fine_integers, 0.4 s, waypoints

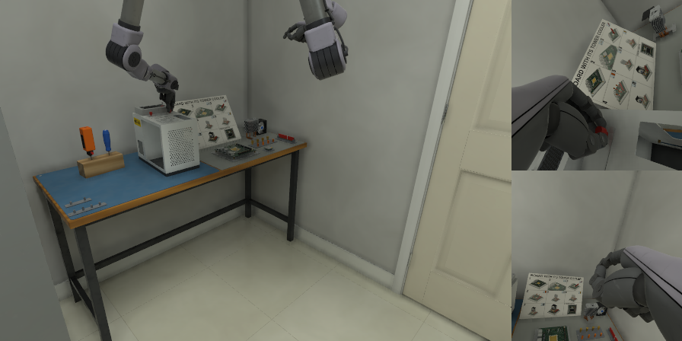R 418 -140 1331, 13 60 -79, 75 46 47, 0, tips 33 78 95, 26 110 121, 5 40 64, -11 38 58, -27 36 55. L 419 470 1025, 8 16 -98, -96 -24 -12, 5, tips 14 -36 124, 21 -57 126, 5 -55 125, -12 -43 56, -28 -40 51. Base. Camera -925 -478 1353, 87 31 -38, 34 -94 1
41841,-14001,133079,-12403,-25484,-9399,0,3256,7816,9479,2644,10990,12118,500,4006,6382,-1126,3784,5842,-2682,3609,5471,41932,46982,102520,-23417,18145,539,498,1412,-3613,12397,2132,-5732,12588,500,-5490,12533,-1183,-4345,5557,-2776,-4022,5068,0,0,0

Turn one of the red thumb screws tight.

41839,-14074,133095,-12415,-25497,-9380,0,3284,7823,9476,2600,10997,12114,500,4017,6398,-1109,3788,5833,-2662,3543,5535,41855,46783,102386,-15798,25386,1327,0,1592,-4646,12105,2035,-4681,12247,500,-4874,12170,-1164,-4357,5553,-2755,-4031,5058,1,-9,1
